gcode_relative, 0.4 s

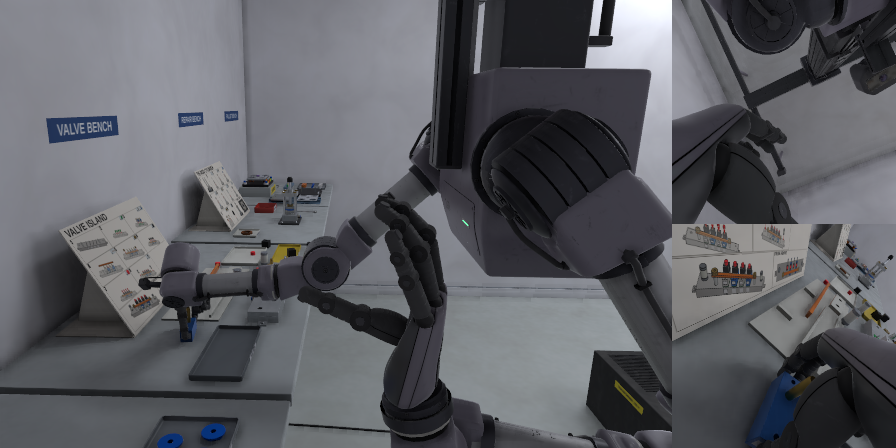R 628 -356 24, 0 0 -100, 16 -99 0, 64, tips 14 8 124, 24 87 125, 5 87 125, -11 41 60, -27 38 54. L 244 277 414, 76 -17 62, 61 -13 -78, 96, tips 15 12 123, 26 -105 124, 5 -106 125, -16 -106 122, -40 -102 103. Base. Camera 246 695 545, 2 -97 -24, -100 -3 1

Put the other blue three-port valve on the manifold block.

T1 G91 G1 X0.3 Y-0.4 Z34.4 A0.0 B0.0 C0.0 S49.5
T1 M100 (ring) 0.0 1.0 -1.4
T1 M100 (little) 0.0 1.0 -1.8
